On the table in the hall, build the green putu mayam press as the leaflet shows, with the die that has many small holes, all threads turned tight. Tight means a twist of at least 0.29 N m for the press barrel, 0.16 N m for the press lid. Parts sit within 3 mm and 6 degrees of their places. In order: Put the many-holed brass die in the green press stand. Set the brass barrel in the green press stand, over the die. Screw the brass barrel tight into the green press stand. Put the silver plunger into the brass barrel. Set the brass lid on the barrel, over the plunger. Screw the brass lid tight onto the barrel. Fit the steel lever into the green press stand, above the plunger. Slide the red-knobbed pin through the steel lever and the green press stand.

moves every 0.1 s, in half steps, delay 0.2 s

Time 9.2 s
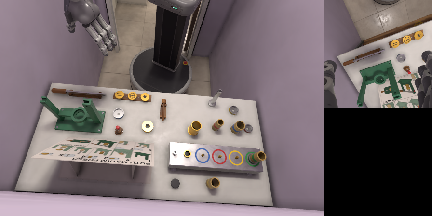C565 R442652396500600500589500454152t500408676i530590678m500590678r470590678e502555470

hold
B505500505
B516500518
R500502496 B531501535
B544502549
R503502492 B553503557
B556503560
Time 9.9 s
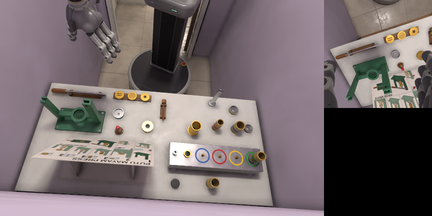C565 R448652382500600500592500461152t500408676i530590678m500590678r470590678e502554462

B553503557
R500500502 B545502549
B533501536
B518501520
R497496507
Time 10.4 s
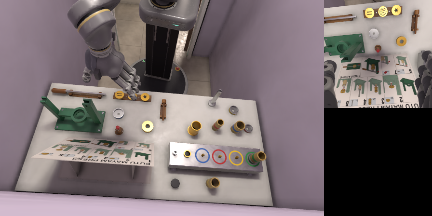C565 R470652341500600500598500481152t500408676i530590678m500590678r470590678e506555431

R495496507
hold
hold
R502502498
hold
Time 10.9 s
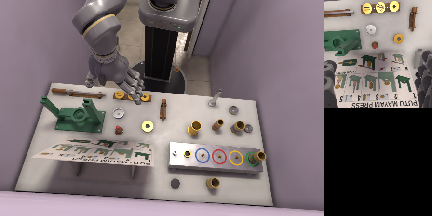C565 R472652338500600500598500483152t500408676i530590678m500590678r470590678e507555426

hold
hold
hold
Ri500506497r500506497
Ri500517492r500517492
Ri500522488r500522488
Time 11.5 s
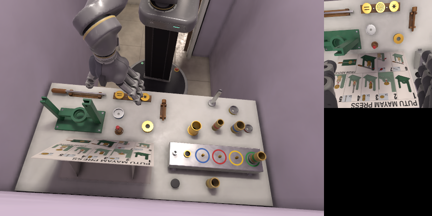C565 R472652338500600500599500483152t500408676i530590678m500590678r470590678e507555426

Ri500522487r500522487
Ri500518488r500518488
Ri500514489r500514489
hold
hold
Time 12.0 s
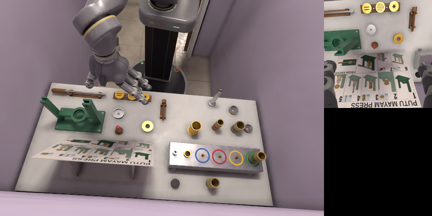C565 R472652338500600500599500483152t500407676i530617664m500590678r470616664e507555426

R501514510500508500500t500504500m500496500
R503530520500516500500t500512500m500488500
R505534524502518500500
R505534524502518500500t500510499m500490499
R505536522500518500500t500508499m500490499
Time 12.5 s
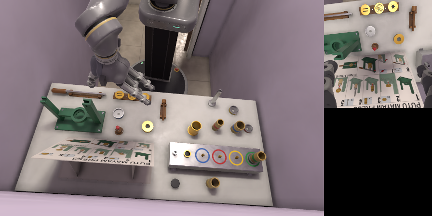C565 R473655340500600500597500477150t500412676i530625657m500585679r470625657e507554427

R503536524500518498500t500507500m500489500
R503536524502518498500t500507500m500488500
R503536524502520500500t500507500m500487500
R505536524500520500500t500507500m500488500
R505536524500518500500t500508500m500488500
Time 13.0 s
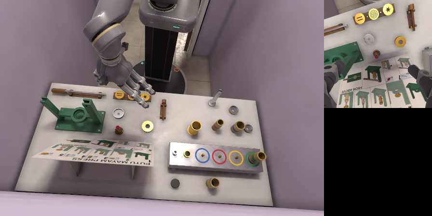C565 R474665346501600501592500460119t500425676i530625657m500567678r470625657e508554428

R505536524502518498500t500508499m500488500
R505538524502518498500t500509500m500488497
R503538524500518500500t500509500m500488492
R505536524500518500500t500510500m500491491
R505536524500518500500t500510500m500495493
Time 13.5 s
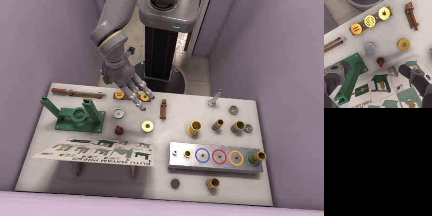C565 R475675353502600502583499444090t500436676i530625657m500549677r470625657e508554428

R503538524502518498500t500510500m500498495
R503538524502518498500t500510497m500499497
R503538524500518500500t500512490
R505540524500520500500t500509493m500497499
R505540524500520498500t500509501i500495504m500487496r500495504
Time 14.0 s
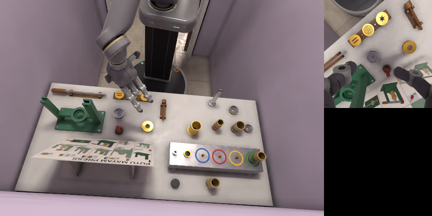C565 R476686359504600502572499430066t500449676i530625657m500539667r470625657e508554426

R505540524500518498500t500501498i500500501m500501500r500500501
R503542524500518500500t500504497m500498500
R503542524500518500500t500509495i500496504m500492498r500496504
R505544524500518498500t500499495i500502499m500504501r500502499
R506546525500518498500e501514480
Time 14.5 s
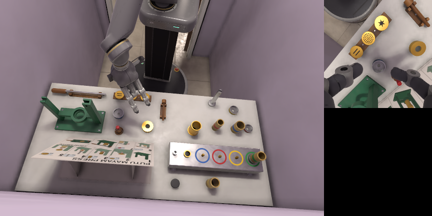C565 R478698366505600502556499417050t500461668i530623658m500534665r470623658e508557422

R505546524500518498500e501514478
R505548524502518500500e493516477
R503550522500518500500e487518478
R503550522500516498500e487520476
R505550520500514498500e484522474
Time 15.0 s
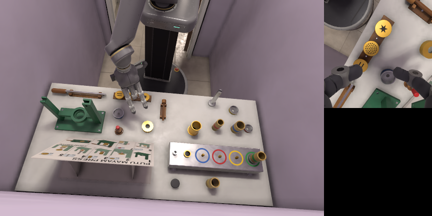C565 R479710372506600502542499409055t500460664i530623658m500538666r470623658e507560418

R504552516500512500500
R502552512500510500500
R501550508500506500500
R501544506498504500500
R500526502
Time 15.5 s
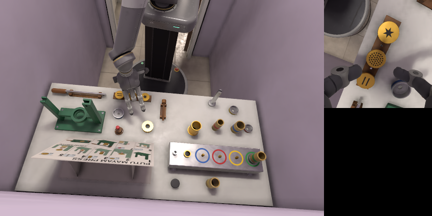C565 R480726377507600501529499404056t500459664i530623658m500538666r470623658e501568408

hold
hold
hold
R502514500
R502526498t500502497m500496494
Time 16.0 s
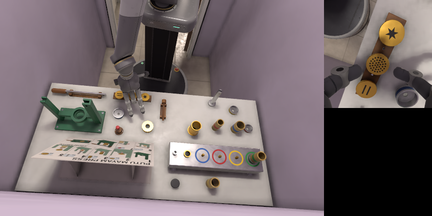C565 R480731378507600500528498404056t500459664i530623658m500538666r470623658e499570407

R502530498t500505494m500495494
R502526498
R500514500m500496498
R500504500m500496499
Rt500501500m500495500
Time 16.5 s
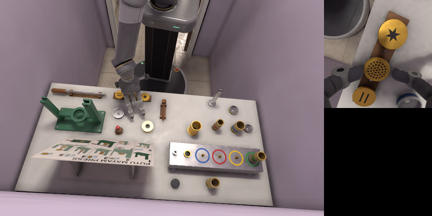C565 R480737377507600500528498404046t500464659i530623658m500533660r470623658e496575403

Rt500502500m500495500
Rt500503500m500495500
Rt500499501m500499500
Rt500501500i500500499m500496498r500500499
Rt500503499i500496503m500492496r500496503
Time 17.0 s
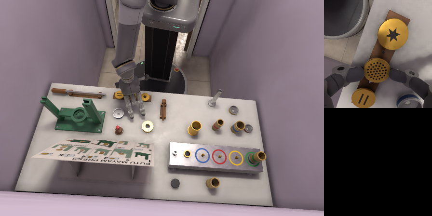C565 R480737377507600500528498404041t500465658i530623658m500529661r470623658e496575403

R500498500t500505499i500493506m500490496r500493506
R500494500i500493506r500493506
R500488500t500506497i500494504r500494504
R500480500i500495504r500495504
R498470502i500495503r500495503
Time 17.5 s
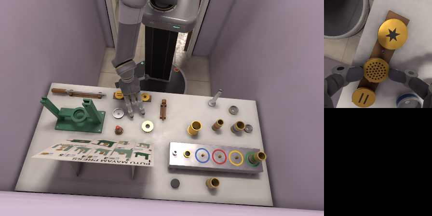C565 R481736377507600500528498404041t500464659i530614666m500528660r470614666e496575403

R500462500i500494504r500494504
R500466500
R500476500i500495503r500495503
R500488500
hold
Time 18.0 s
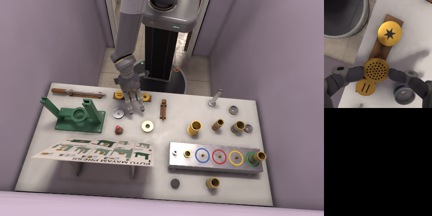C565 R480728377507600500528498404041t500464658i530606672m500528660r470606672e500569408

hold
Ri500498501r500498501
R498494500
R496472499
R493448495500502500500
R484424490500504500500
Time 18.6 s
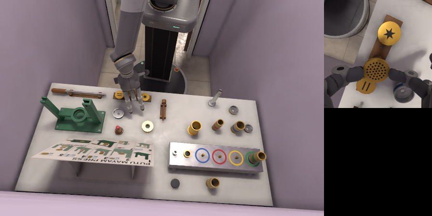C565 R480726377507600500528498404041t500464658i530602674m500528660r470602674e502566410

R476410485502506500500
R469404482502508500500i500498501r500498501
R465404479500510500500e518470544
R459408477500512500500e513476537
R454410476500512500500
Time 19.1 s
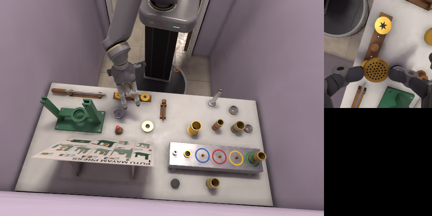C565 R475706374507600500524498403041t500464658i530601674m500528660r470601674e507558421

R450414475502514500500
R444418473502518500500
R435426469500522500500
R427438468500526500500
R417464467500530500500
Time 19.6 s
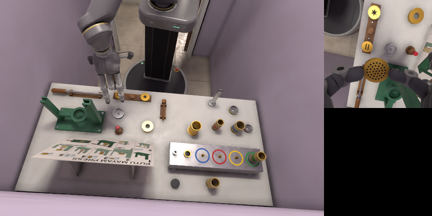C565 R462682368507600499511498401041t500464658i530600675m500528660r470600675e508553429

R412488464500532500500
R414516463500534500500
R421536466500534500500
R431552467498534500500
R441562468498536502500
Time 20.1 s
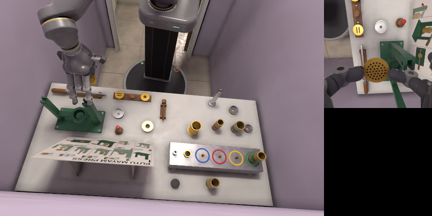C565 R440674358507600497482499402041t500464658i530600675m500528660r470600675e500560420

R451568466498536502500e476558445
R461572465498534502500e481560448
R471578466498534502500e481560452
R477584467498534500500e484562456
R484586470498532500500
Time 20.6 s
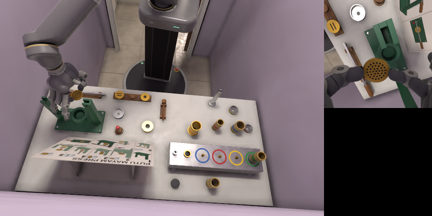C565 R424693348505600496447499415041t500464658i530600675m500528660r470600675e490579401

R488586473498526502500
R494572483498516502500
R499552492498508502500
R502526498
R502508500
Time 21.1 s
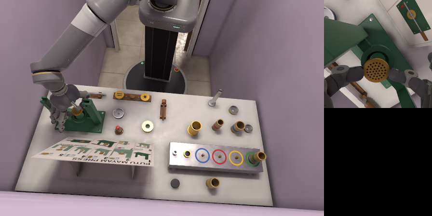C565 R420713341504600495430499429041t500464658i530600675m500528660r470600675e486593393

R502500500498500500500
hold
R500500500
R500506500
R500514500
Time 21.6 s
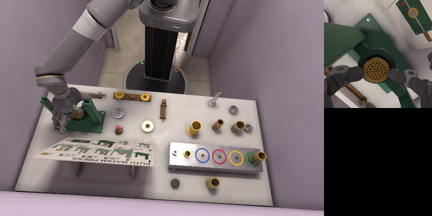C565 R420717341504600494429498430041t500464658i530600675m500528660r470600675e486594392

R500512500
hold
hold
R500498500t500505498i500499500m500493498r500499500
Rt500502499m500498499
R500498500t500499501i500501500m500501500r500501500
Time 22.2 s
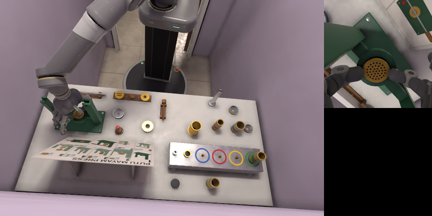C565 R420719341504600494429498430041t500464658i530600675m500528660r470600675e485595392

Rt500498504i500501500m500502500r500501500
Rt500497505m500504500
Rt500499502i500510494m500507501r500510494
Rt500501498i500513492r500513492
R500498500t500501497i500513492r500513492
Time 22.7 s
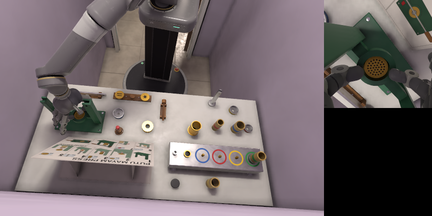C565 R420719341504600494429498430044t500462661i530600675m500530660r470600675e486595392

R500482500i500510492r500510492
R500468500i500508493r500508493
R500464500i500508493r500508493
R500470500i500508493r500508493
R500482500i500506495r500506495
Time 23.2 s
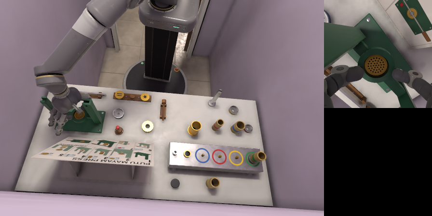C565 R420715341504600494429498430049t500463659i530615664m500535661r470615664e486593393

hold
hold
hold
Rt500497503m500503503
Rt500487511m500514511
Rt500467519m500534518
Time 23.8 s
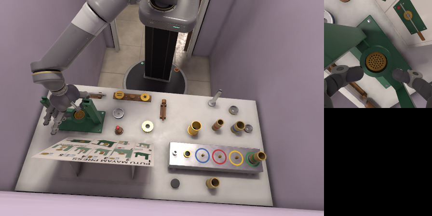C565 R420711341504600494429498430049t500463659i530624657m500535661r470624657e487591394

Rt500457516m500544514
Rt500458507m500539506
Rm500523499
Rt500486497
hold
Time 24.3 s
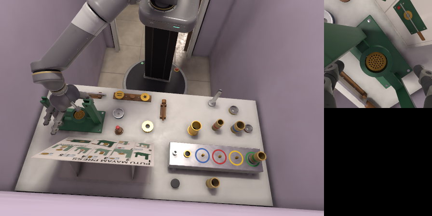C565 R420711341504600494429498430152t500413678i530624657m500588679r470624657e487591394

hold
R507472505500498500500t500507500m500492500
R514444510500496500500t500511500m500488500
R524418515500494502500t500511500m500489500
R532406516t500509499m500489499e543442530
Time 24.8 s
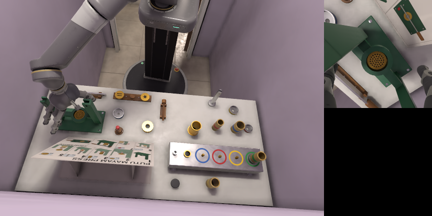C565 R421707341504600493429498429150t500412677i530624657m500585679r470624657e488589395

R542402514502498500500t500507499m500489499e549442532
R552406513t500507500m500489500
R564416507504502499500t500507499m500488500
R575426502504508499500t500507500m500487501
R590444496504512499500t500507499m500488500
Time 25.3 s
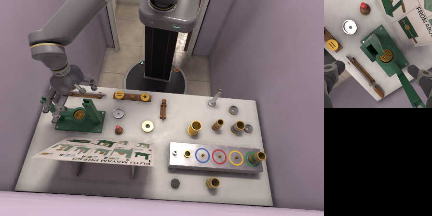C565 R432682345503600493431497428119t500425676i530624657m500567678r470624657e499573404

R598458493504516501500t500508500m500488500
R604474490504518499500t500509500m500488500
R607488487504518499500t500509500m500488500
R607500485502518500500t500510500m500495500
R609508485502518500500t500510500m500495500e562496512
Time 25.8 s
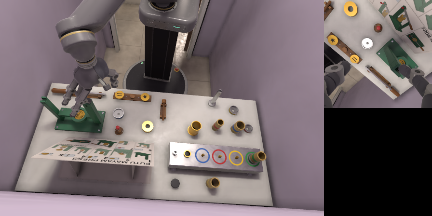C565 R460670343501600496420498439087t500437676i530624657m500547678r470624657e519561415

R607514485502518500500t500510500
R607520485502516500500t500509500
R605524488502516500500t500500499
R603526488502516500500t500502500i500499501m500494499r500499501
R603530488502514500500t500503500i500501500m500500499r500501500
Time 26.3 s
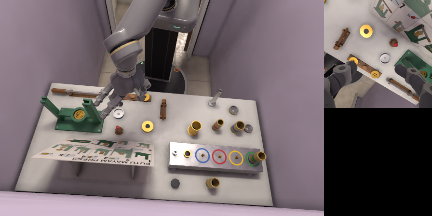C565 R490674339500600497411498454070t500449676i530624657m500543678r470624657e535561418

R603534488502512498500t500505500m500501500
R601536488502512498500t500505500e554522499
R599538488500514500500t500505500
R601540488500514500500t500503500i500498501m500495500r500498501
R600540490500512500500t500503500i500499500m500501500r500499500
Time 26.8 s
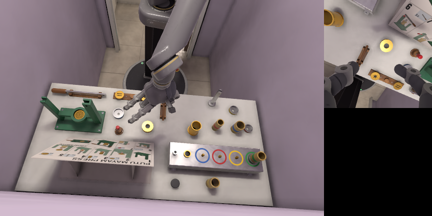C565 R515682336500600499406499465067t500452676i530625657m500542678r470625657e546565418

R598542491502512498500i500501499m500501500r500501499
R597544489502514498500t500501500i500502499r500502499
R595550487500514500500
R593554489500512500500
R585558490500512498500
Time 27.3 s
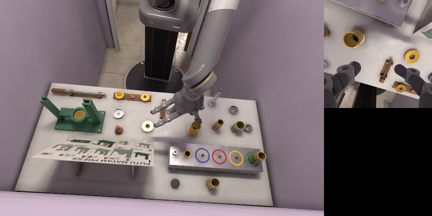C565 R545696333499600500402499479064t500455676i530626656m500542678r470626656e563576416

R574562492500510498500e545552490
R548560493500506498500
R526550496498504500500
R506526499
R500506500
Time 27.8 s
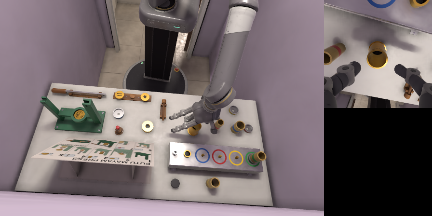C565 R562710331500600501401500486064t500455676i530625657m500542678r470625657e573588413

R500500500500500498500
R500500500
R500502500
R498518500
R498538500t500504500m500496500
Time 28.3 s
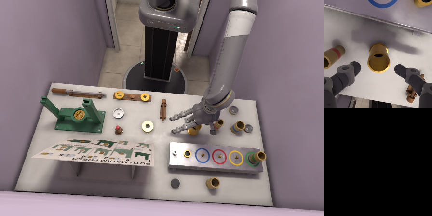C565 R562713331500600500401500487064t500455676i530625657m500542678r470625657e574590413

R498544500t500512500m500488500
R498538502t500512500m500488500
R498522502t500512500m500489500
Rt500504499i500499501m500492498r500499501
Rt500513496i500496504m500476492r500496504
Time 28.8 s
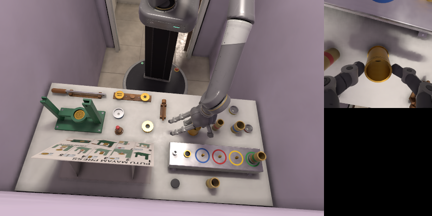C565 R562722331500600500401500487047t500464676i530625657m500534679r470625657e574594410

Rt500523491i500492507m500462484r500492507
Rt500525491i500491507m500460483r500491507
Rt500528490i500492507m500458482r500492507
R500496500t500527491i500492506m500458483r500492506
R500492500i500492505r500492505
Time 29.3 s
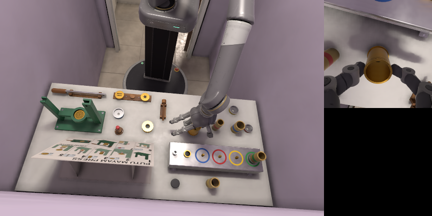C565 R562722331500600500401500487044t500466675i530616664m500533677r470616664e574594410

R500482500i500492505r500492505
R500472500i500493504r500493504
R498458500i500492504r500492504
R500450500
R500454500i500493503r500493503
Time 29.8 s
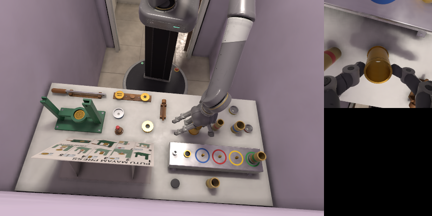C565 R562717331500600500401500487043t500466675i530604672m500532678r470604672e574591411

R500466500i500493503r500493503
R498482500
hold
hold
hold
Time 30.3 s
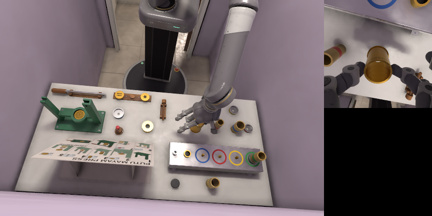C565 R562710331500600500401500487043t500466675i530595676m500532678r470595676e573587414

R486474502500496500500
R470450502500490500500
R444438502500484500500
R424438502500480500500
R412442504500478500500
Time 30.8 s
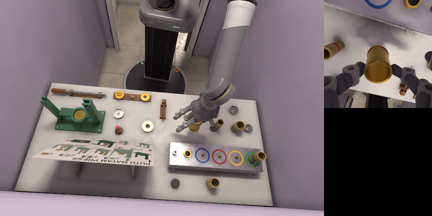C565 R558703331500600500402500482043t500466675i530595676m500532678r470595676e570584415

R408444505500476500500e450462503
R406446505502474500500
R408450505502474500500
R406452505500474500500
R404452505500474502500
